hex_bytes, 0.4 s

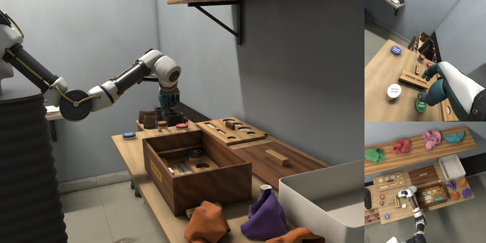R -80 341 1305, 0 99 11, -7 -11 99, 39, tips 15 20 124, 24 74 126, 6 74 126, -10 41 66, -21 39 60. Base. Camera 476, -2 27 96, 100 6 0

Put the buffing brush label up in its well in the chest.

87DA8196A79885A5BB978800800800800800800800800800800800800800800800800800800
